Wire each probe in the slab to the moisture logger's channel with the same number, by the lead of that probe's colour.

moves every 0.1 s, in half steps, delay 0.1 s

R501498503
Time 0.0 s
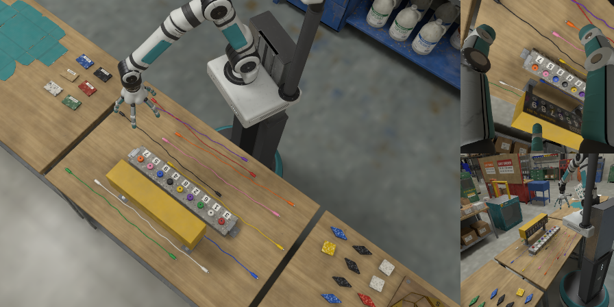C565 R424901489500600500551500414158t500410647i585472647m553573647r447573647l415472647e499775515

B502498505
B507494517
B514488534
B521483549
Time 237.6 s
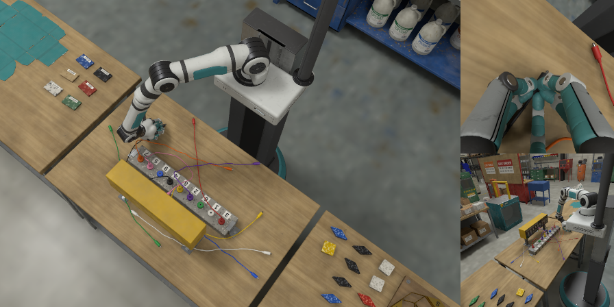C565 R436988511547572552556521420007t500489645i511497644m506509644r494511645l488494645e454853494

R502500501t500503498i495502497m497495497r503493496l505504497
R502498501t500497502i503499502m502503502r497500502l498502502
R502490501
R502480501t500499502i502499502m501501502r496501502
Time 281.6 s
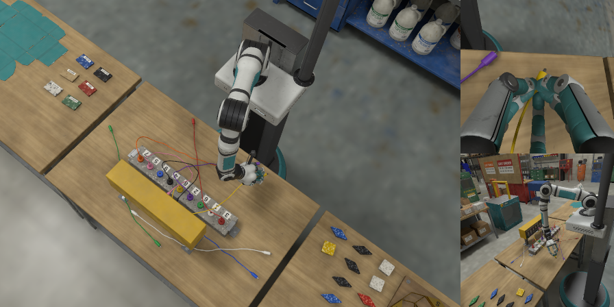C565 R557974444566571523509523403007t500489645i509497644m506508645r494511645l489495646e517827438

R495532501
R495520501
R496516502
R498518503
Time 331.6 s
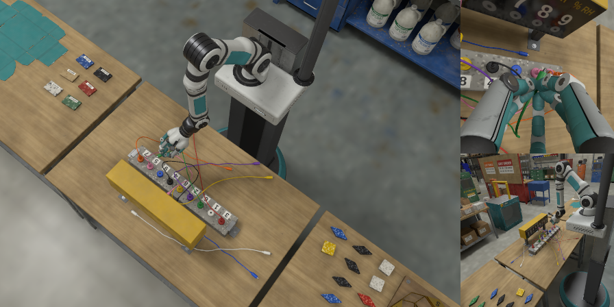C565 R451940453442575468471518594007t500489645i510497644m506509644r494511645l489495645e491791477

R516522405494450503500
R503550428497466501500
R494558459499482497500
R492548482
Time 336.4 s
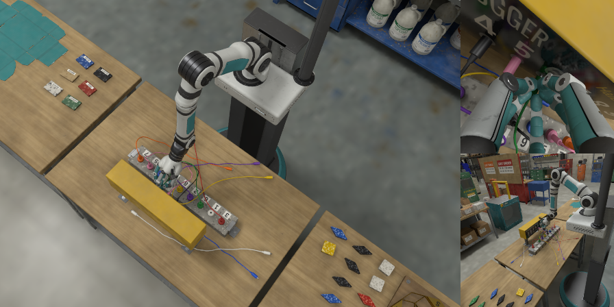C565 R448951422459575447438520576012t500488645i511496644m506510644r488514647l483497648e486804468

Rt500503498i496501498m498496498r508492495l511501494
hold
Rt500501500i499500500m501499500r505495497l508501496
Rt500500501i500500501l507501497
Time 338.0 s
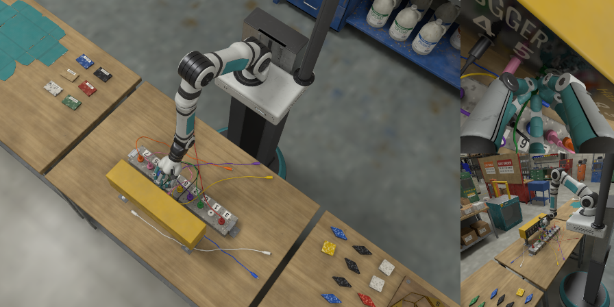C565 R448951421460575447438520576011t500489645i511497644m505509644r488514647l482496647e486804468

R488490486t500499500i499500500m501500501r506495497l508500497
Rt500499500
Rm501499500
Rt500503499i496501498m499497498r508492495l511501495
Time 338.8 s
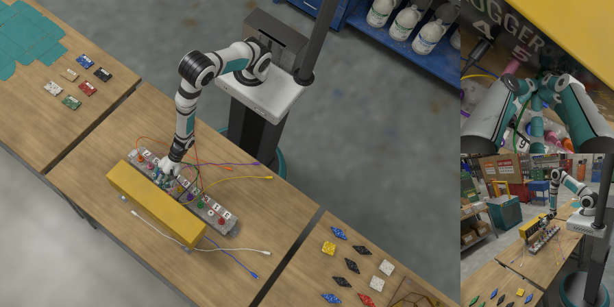C565 R447950421459574447438520576009t500489645i511497645m505508644r489514647l483496647e486804468

R498494499t500491501i508497501m507507502r499502499l498498499
R501492505t500490501i510497502m508509502r498504499l496498499
R508488514t500493502l496498500
R518478525t500496501i508497503
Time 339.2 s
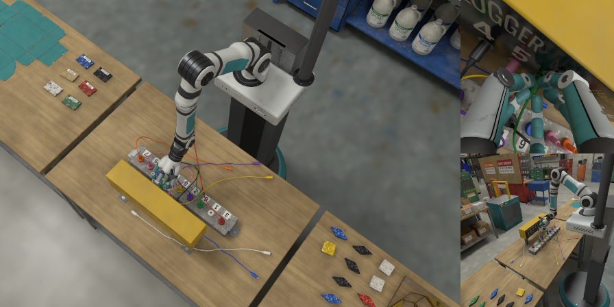C565 R448949421459574446438520576023t500480646i516495645m511515645r488516646l481494646e486803468

R527466537m501502501
R534456545i501499501
R528460540
R515478522
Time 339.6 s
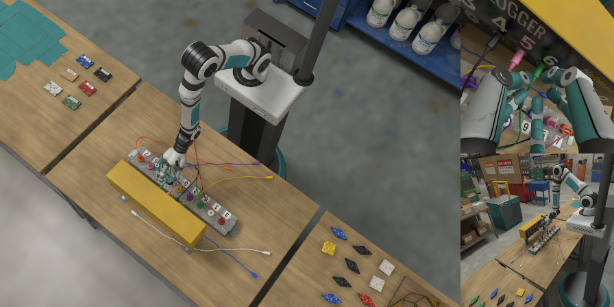C565 R453942428459573446438521575028t500478647i522493647m513518647r487518646l479493647e489797472

hold
Ri500500499
hold
R504482505499500502500
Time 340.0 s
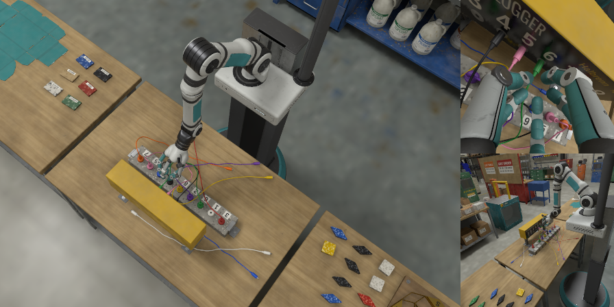C565 R454941430459573446438520575028t500478647i521493647m513518647r487518646l479493647e491794474

R512448512495500504500
R531426502493492505500
R562424478492476502500
R587440451491464499500
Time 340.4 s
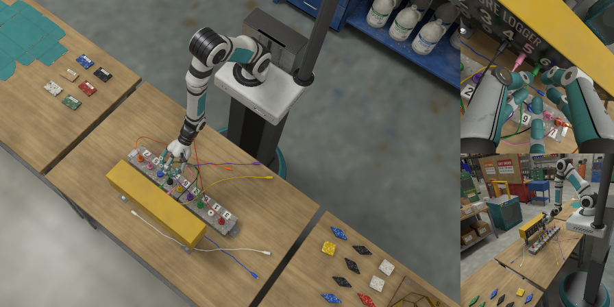C565 R459930430459570442434521572028t500478647i521493646m513518647r487518646l479493647e496787478

R600462433492456498500
R605480425493450496500
R607492421491446495500
R607494421491444495500
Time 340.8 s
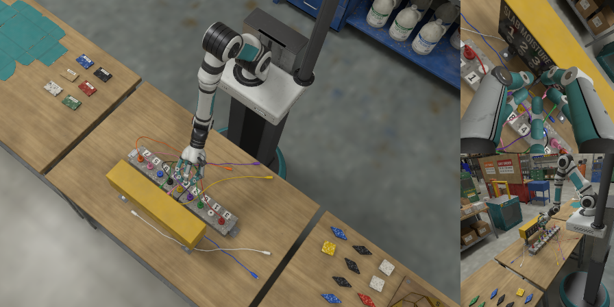C565 R481922415482567429415526546028t500478647i521493646m513518647r487518646l479493647e506781479

R607496421493442496500
R608500422493442496500
R608504422495440497500
R606512423497438498500
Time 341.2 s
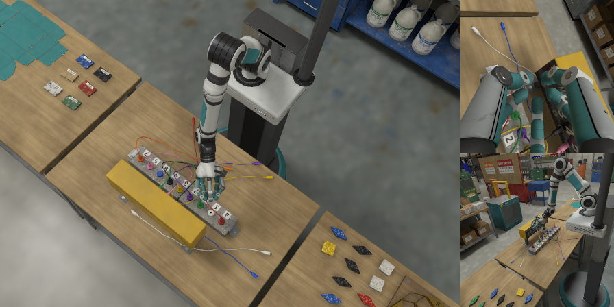C565 R504922397514564424405529507028t500478647i521493646m513518647r487518646l479493647e510784472

R604522422497438501500
R600538424497440501500
R595554428499442502500
R587574435502444504500
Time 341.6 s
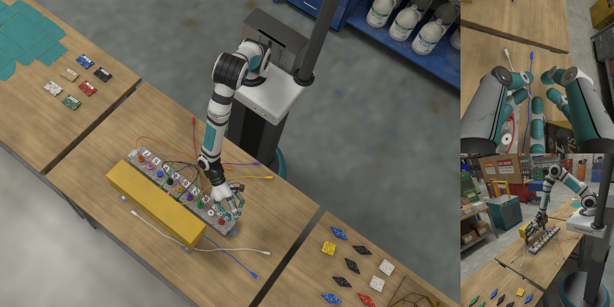C565 R527928381544563436410528466028t500478647i521493646m513518647r487518646l479493647e513793460

R576594442503448506500
R565608452502452508500
R556616461504456509500
R550620467504460509500
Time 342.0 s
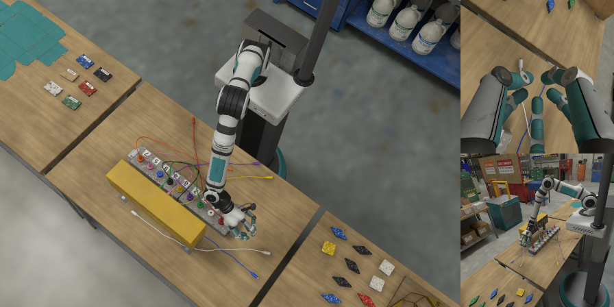C565 R543949369561567458428525436028t500478647i521493646m513518647r487518646l479493647e517813444

R547622472501466510500
R540608479499474509500
R527578490499484506500
R515548497
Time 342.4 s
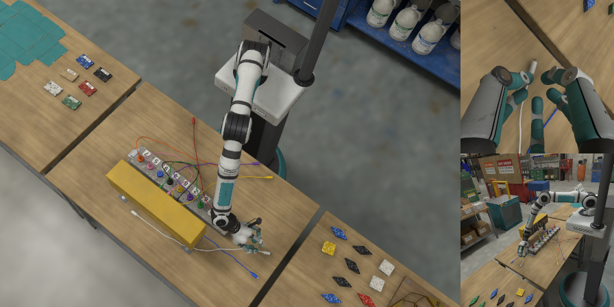C565 R552973364564572474443522421028t500478647i521493646m513518647r487518646l479493647e521839435

R507528500
R504514500
hold
hold
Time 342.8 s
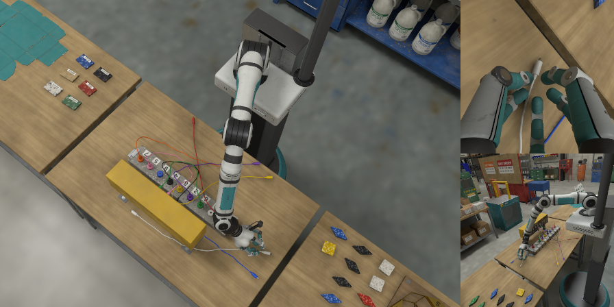C565 R554979363564572474444522420028t500478647i521493646m513518647r487518646l479493647e523848434

hold
hold
R513504498
R526512492
R532514489498500499500
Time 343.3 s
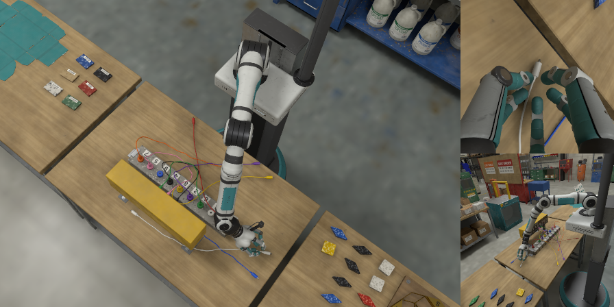C565 R555980362564572474444522420028t500478647i521493646m513518647r487518646l479493647e524848433

R529514489
R522516494
R513520498
R505516499
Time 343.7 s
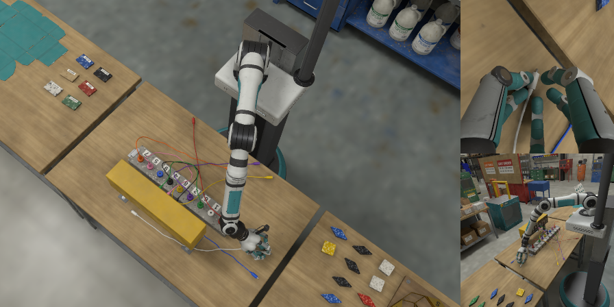C565 R561984360565572474444521420028t500478647i521493646m513518647r487518646l479493647e527853433

R502512501
R501506503
R500502504t500502500i499501500m499498500l501501500
R500502504t500505500i496502500m497496500r501497501l504502500
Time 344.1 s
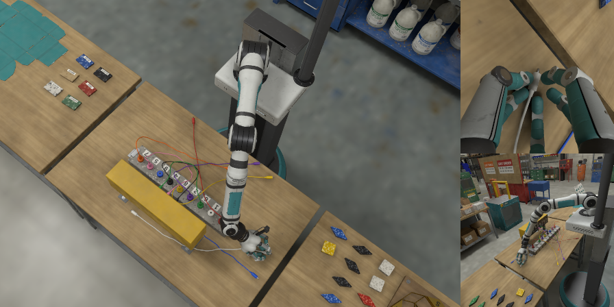C565 R561986360565572474444521420028t500478647i521493646m513518647r488518646l480493646e528856433

R497504505t500505500m497496500r501497501
R497504505t500505500i496501500m497496500r501497501l503502501
R497504505t500504500i496501500m498496500r501497501l503502501
Rt500501499i499500499m500499499r498500500l499500500
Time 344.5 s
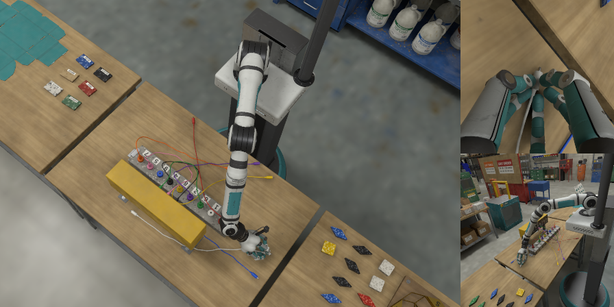C565 R561987360564572474444521420017t500484647i517495646m510514647r491514646l485494646e528857433

R500502504t500504498i494502498m496495497r501495498l504502498
R500502504t500507496i490503495m494491494r504492495l508504495
R500502504t500508497i490503495m494491495r504491496l509504495
hold
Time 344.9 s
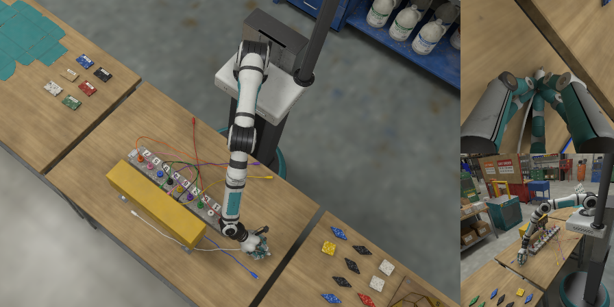C565 R561988360564572474444521420008t500488645i511496644m507509644r494512644l489495645e527858433

R501498503t500504498i495502497m496495497
R501490503t500504498l507504496
R501480503
R499470502t500503498i496502498m497497498r502494497l505504497
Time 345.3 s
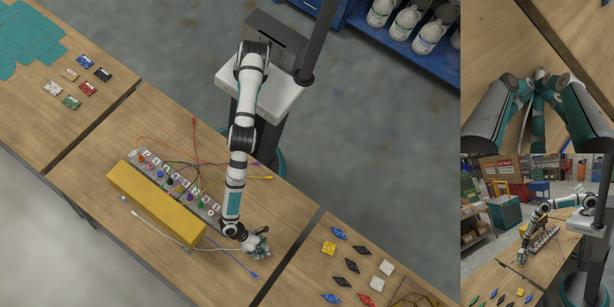C565 R561987360564572474444521420006t500489645i511496644m506508644r494512645l489495645e527857433

R498468503t500501500i499501500m499499500r500496499l502503499
R499466502t500502499i498501499m498498499r501495498l504503498
R501468503t500503499i496502498m497496498r502494497l506503497
R501478503t500505498i494502497m496495497r503492496l507504496
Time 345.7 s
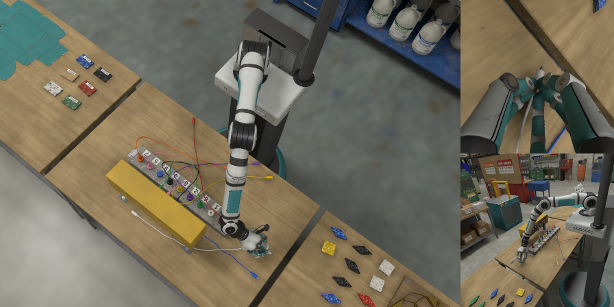C565 R561981360564572473444521420008t500488645i511496645m506508645r494512645l488495645e527851433

Rt500506497i493503496m496494496r504492495l508504495
Rm496494496r504491495l508504495
Rm496494496
R501494503t500503498i497501498m498497498r502494497l505503497
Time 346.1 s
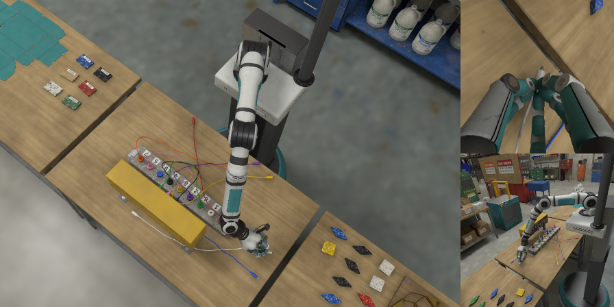C565 R561979360564572474444521420006t500489645i510496644m506507644r494512645l489495645e527849433

R501486503t500501500i499501500m499499500r500497499l502502499
R499484502
R499488502t500502499i498501499m498498499r501495498l504503498
Rt500504498i496502498m497496497r502493497l506503497
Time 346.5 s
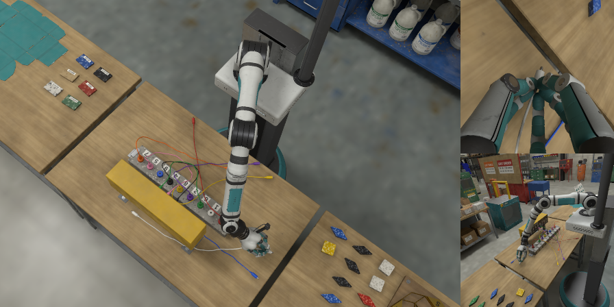C565 R561977360564572474444521420008t500488646i511496645m506508645r493512646l488495646e527847433

Rt500505498i494502497m496495497r503492497l507504497
Rt500505497i494502496m496495496r504492495l508504495
R500498504t500505497i493503496m496494496r504491495l508504495
Rt500506496i492503495m495493495r505490494l510505494
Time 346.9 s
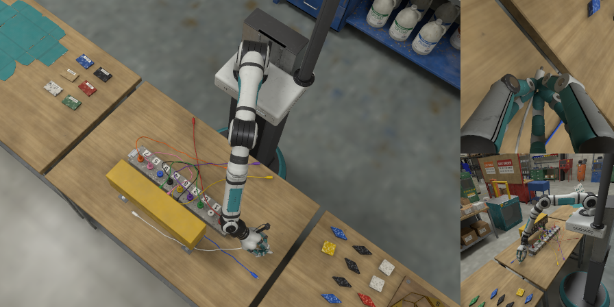C565 R561977360565572474444521420006t500490646i510496645m505507645r494512646l489495646e527847433

Rt500506497i493503496
R499492502
R499466502
R498436499497500501500
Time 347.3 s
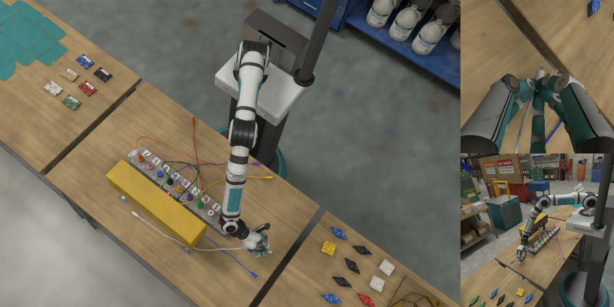C565 R561976360565572474444521420005t500490645i510496645m505507645r494512646l489495646e527847433

R496408491493500500500
R492396479486500501500
R483398458478500501500
R476406442474500501500
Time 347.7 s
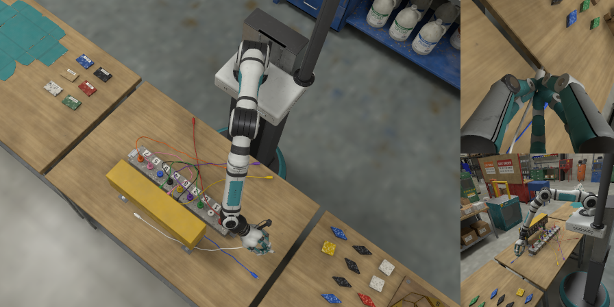C565 R559957356564570468443515419005t500490646i510496645m505507645r494512646l489495646e527832435

R474410434471500502500
R475410432470500503500
R480408435470500503500
R483406439470500503500
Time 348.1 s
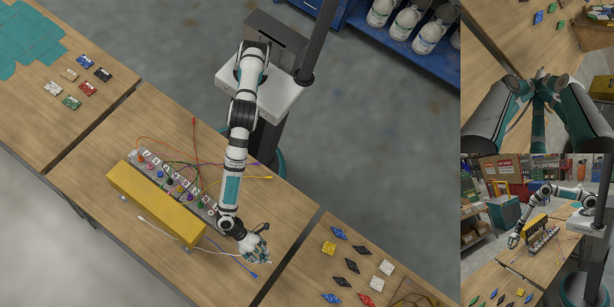C565 R554938341563563454443497418005t500490646i510496645m505507645r494512646l489495646e526823438

R490402446469498505500
R501400454469496505500
R524398475472494504500
R544400496475492504500
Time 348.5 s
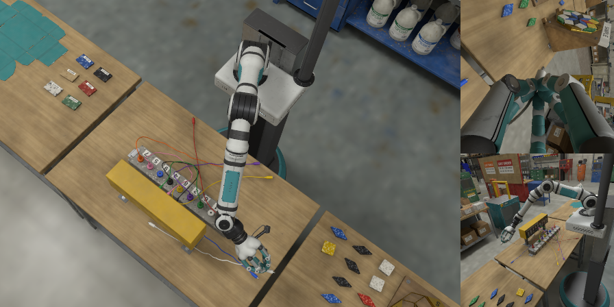C565 R553917329562554443446477419005t500490646i510496645m505507645r494512646l489495646e526817440

R564412521479490504500
R576428540485488503500
R584454559489486503500
R583476572492486502500
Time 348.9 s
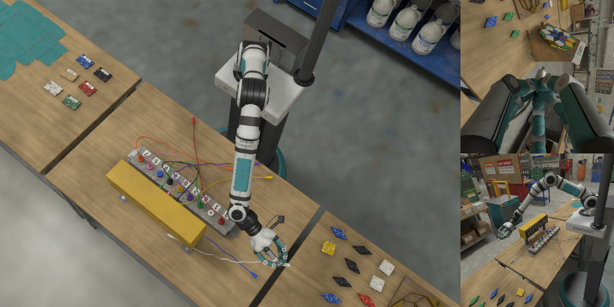C565 R567900334565548440453464420005t500490646i510496645m505507645r494512646l489495646e532804447

R583490579495486501500
R584496582495486504500
R583500584495486504500
R580504584495486504500
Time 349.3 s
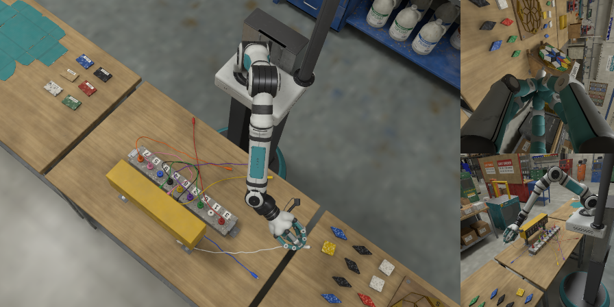C565 R586899350569547445462459417005t500490646i510496645m505507645r494512646l489495646e539795453

R579508586494484506500
R579508586493482505500
R579510586493482505500
R578512585491484507500
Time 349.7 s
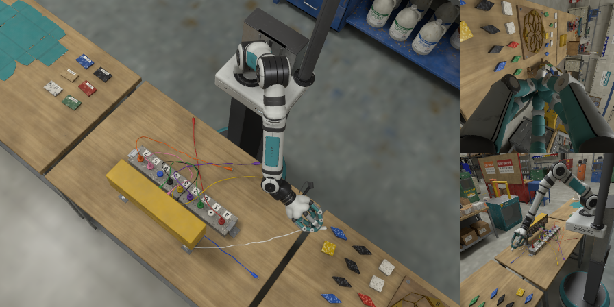C565 R603901368573547451473454415005t500490646i510496645m505507645r494512646l489495646e547789458

R578514585490482508500t500505497m496495496r504492495l508504495
R577514587490482508500t500506497m495494496r504491495l509504495
R577514587489480507500t500505498i494502497m496495497r503492496l507504496
R577514587489480507500t500505497i493503496m496494496r504491495l508504495
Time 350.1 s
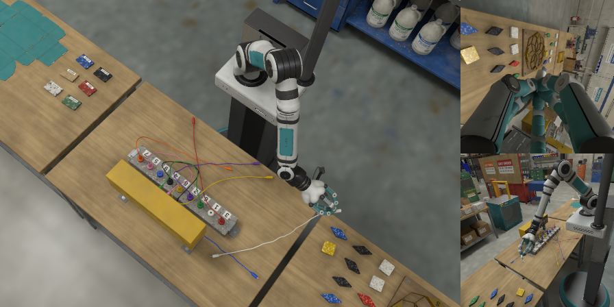C565 R620904386576549457486447416005t500490646i510496645m505507645r494512646l489495646e555787463

R575514586489480507500t500506497l509505495
R574514587486480508500i492503496r505490495
R574514587486478508500m495494496
R574514587486478508500
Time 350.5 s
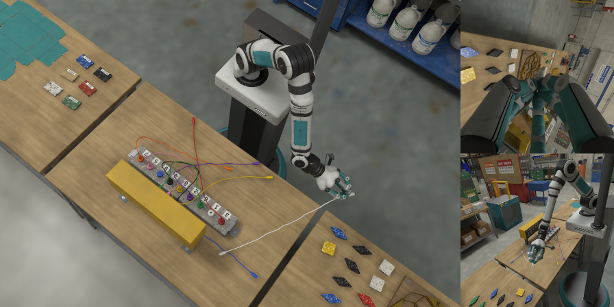C565 R636908404579549463502439421005t500490646i510496645m505507645r494512646l489495646e564786467

R574514587483476509500t500498501i501500502m502502502r499497501l500501501
R573514589482476508500l500502501
R570514590483476506500t500499500r499496500
R569514592483476506500r501495498
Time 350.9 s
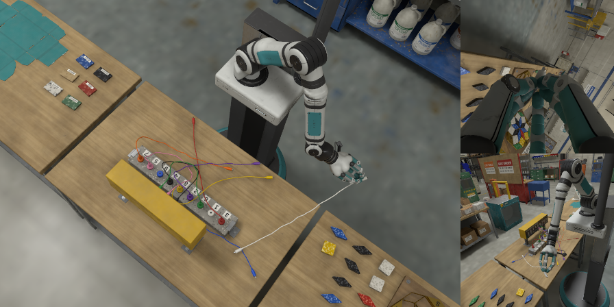C565 R652911422581550471519430431010t500488647i512496647m507509647r492512648l487495648e574786473

R565516594480476507500l502503498
R560516595480476507500r501494497l503504498
R544516600482478508500
R518516596482480510500r501494497l503505498
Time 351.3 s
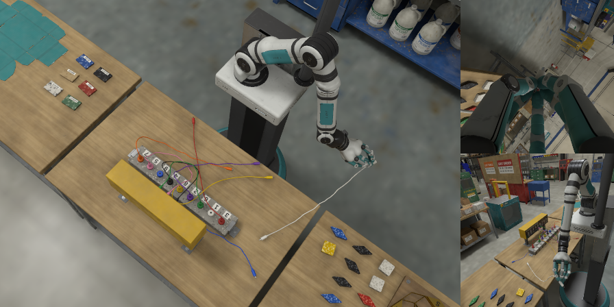C565 R666915442583551478533423446009t500488647i512496647m507509647r492511648l488494648e584788480

R464514569485490514500
R414514535487500518500r502493496l503505497
R394514496487510518500
R396514464486514515500l504506497
